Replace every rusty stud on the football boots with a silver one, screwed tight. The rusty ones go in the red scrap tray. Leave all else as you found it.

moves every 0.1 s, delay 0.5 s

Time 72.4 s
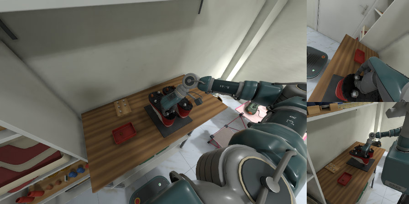C549 R522624332499600500404499473001t509535623i517556624m507545563r489543556l478542551e608558295 E470549

R500501501500503499500t517535482i505471484
R500501501500503499500
R500501501501503499500
R500501500501503499500
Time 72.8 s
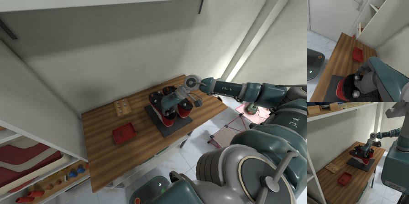C549 R522624332499600500402499482002t509534623i517557624m507545563r489543556l478542551e609559293 E470549

hold
Rt518536481
hold
hold
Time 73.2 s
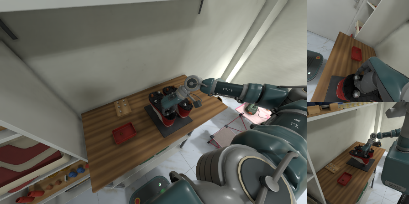C549 R522624332499600499401499487002t510534623i517557625m507545563r489543556l478542551e610559293 E470549

R500500500500501500500
R500500500500503500500
hold
R500501500501502499500t518536481i505470484
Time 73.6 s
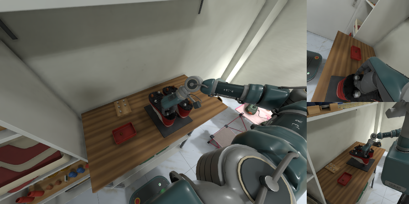C549 R522624332500600500401500490003t510534624i517558625m507545563r489543556l478542551e610559292 E470549

hold
hold
R500501500500503499500
R500500500500505499500
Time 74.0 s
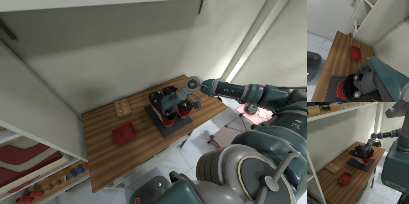C549 R522624332499600499400499491003t511534624i517558625m507545563r489543556l478542551e610559291 E470549

R500500500500505499500
R500501500500504500500
hold
hold
